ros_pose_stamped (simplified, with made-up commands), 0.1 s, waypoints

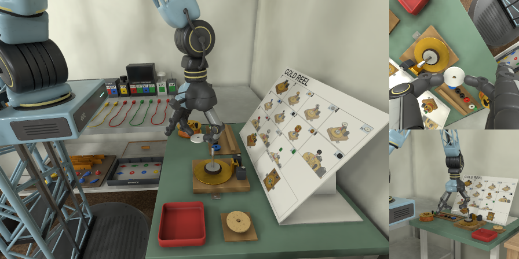R 510 -108 102, 1 -1 -100, -68 74 -1, 41, tips 0 -33 158, 30 105 172, 0 31 161, -30 96 176. Camera 444 -643 420, 9 88 -47, 99 -12 -4
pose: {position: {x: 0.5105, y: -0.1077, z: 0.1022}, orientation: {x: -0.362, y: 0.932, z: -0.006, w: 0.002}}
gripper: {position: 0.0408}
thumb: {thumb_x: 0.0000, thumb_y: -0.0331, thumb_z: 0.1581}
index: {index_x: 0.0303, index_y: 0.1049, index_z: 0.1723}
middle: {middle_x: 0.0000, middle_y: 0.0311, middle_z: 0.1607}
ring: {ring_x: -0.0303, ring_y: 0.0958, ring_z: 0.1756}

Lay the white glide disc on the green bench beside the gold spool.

pose: {position: {x: 0.4925, y: -0.0638, z: 0.0781}, orientation: {x: -0.438, y: 0.899, z: -0.002, w: 0.000}}
gripper: {position: 0.0261}
thumb: {thumb_x: 0.0000, thumb_y: -0.0272, thumb_z: 0.1562}
index: {index_x: 0.0303, index_y: 0.1079, index_z: 0.1702}
middle: {middle_x: 0.0000, middle_y: 0.0211, middle_z: 0.1572}
ring: {ring_x: -0.0303, ring_y: 0.0953, ring_z: 0.1758}
